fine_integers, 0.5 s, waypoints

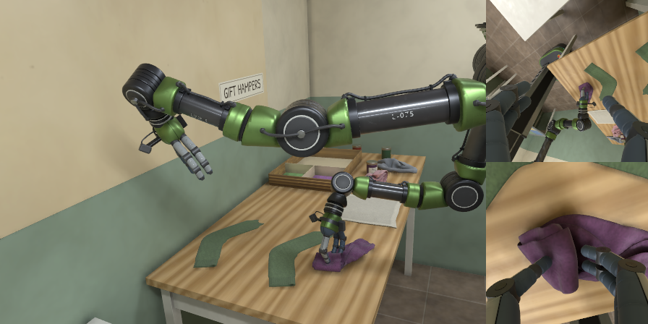R 505 -53 813, -1 -1 -100, -24 -97 1, 40, tips 0 -29 145, 12 28 146, -12 28 146. L 716 330 1217, -42 -21 -88, 76 -62 -21, 100, tips 0 59 145, 12 -58 147, -12 -58 147. Base. Camera 163 1040 1500, 49 -82 -29, -87 -49 -8
50480,-5311,81346,31097,-3738,-67,3985,0,-2925,14506,1151,2753,14638,-1151,2787,14616,71630,33017,121702,-27205,-13722,7595,9962,0,5878,14539,1152,-5777,14673,-1151,-5811,14684,0,0,0

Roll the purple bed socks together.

50180,-6241,81430,29914,-3595,-248,3949,0,-2814,14606,1152,2765,14631,-1151,2773,14621,71636,33021,121699,-27202,-13721,7593,9959,0,5921,14525,1152,-5764,14660,-1151,-5849,14678,-2,13,-2
